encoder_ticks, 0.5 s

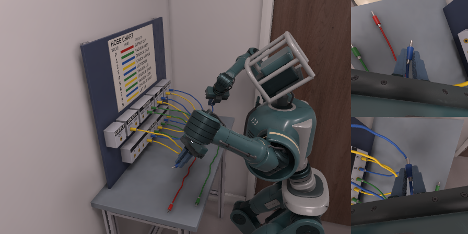R joints 142 50 -116 135 -88 103 -40, 366 -273 1016, 40 -48 -78, -88 -44 -18, 13. L joints 135 34 -122 137 -99 85 -29, 391 190 947, 53 33 -78, 75 -61 25, 13. Torso joints 283. Base. Camera 69 1068 1618, 32 -84 -44, -94 -33 -5
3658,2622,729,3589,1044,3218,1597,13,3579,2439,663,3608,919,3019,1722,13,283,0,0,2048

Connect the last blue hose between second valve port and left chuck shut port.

3637,2529,832,3536,1030,3083,1521,0,3512,2770,639,3551,697,2810,1278,0,283,0,0,2048
